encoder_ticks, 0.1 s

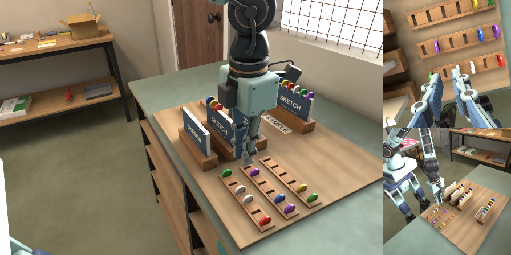R joints -24 47 -49 104 46 50 -36, 513 -100 113, 1 0 -100, -19 -98 0, 17. Torso joints 433. Base. Camera 212 -377 457, 45 70 -56, 81 -58 -7
1773,2585,1491,3231,2573,2622,1639,17,433,0,0,2048

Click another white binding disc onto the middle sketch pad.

1805,2602,1519,3266,2605,2571,1584,17,432,0,0,2048
